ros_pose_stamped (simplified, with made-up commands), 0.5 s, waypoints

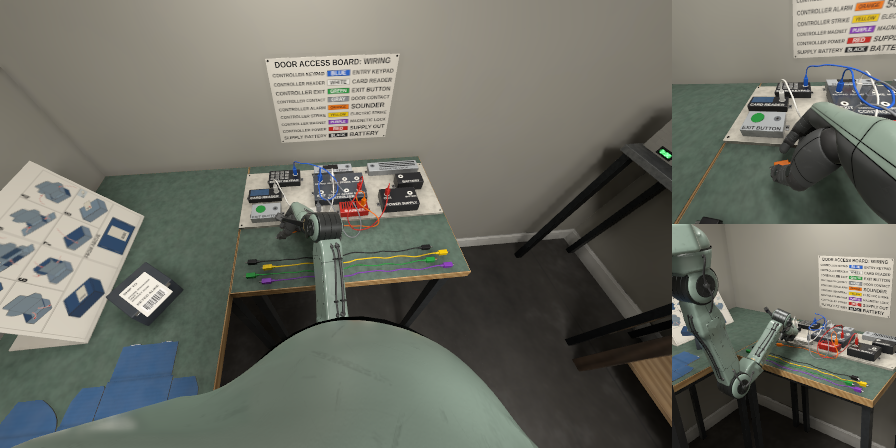R 532 300 893, -17 59 -79, 98 17 -8, 12, tips 19 34 149, 21 78 150, 8 52 90, -13 48 80. Base. Head 14 53. Camera 102 18 1568, 58 14 -80, 23 -97 0
pose: {position: {x: 0.5318, y: 0.2999, z: 0.8926}, orientation: {x: -0.619, y: -0.715, z: -0.179, w: 0.271}}
gripper: {position: 0.0115}
thumb: {thumb_x: 0.0192, thumb_y: 0.0344, thumb_z: 0.1487}
index: {index_x: 0.0207, index_y: 0.0776, index_z: 0.1499}
middle: {middle_x: 0.0079, middle_y: 0.0525, middle_z: 0.0898}
ring: {ring_x: -0.0132, ring_y: 0.0481, ring_z: 0.0801}
base: {forward: 0.0000, left: 0.0000, turn_left: 0.000}
head: {pan: 0.236, tilt: 0.926}

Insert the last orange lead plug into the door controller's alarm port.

pose: {position: {x: 0.5437, y: 0.2838, z: 0.8993}, orientation: {x: -0.524, y: -0.789, z: -0.160, w: 0.279}}
gripper: {position: 0.0122}
thumb: {thumb_x: 0.0191, thumb_y: 0.0347, thumb_z: 0.1487}
index: {index_x: 0.0202, index_y: 0.0782, index_z: 0.1499}
middle: {middle_x: 0.0078, middle_y: 0.0526, middle_z: 0.0903}
ring: {ring_x: -0.0132, ring_y: 0.0479, ring_z: 0.0805}
base: {forward: 0.0002, left: 0.0000, turn_left: 0.000}
head: {pan: 0.234, tilt: 0.926}
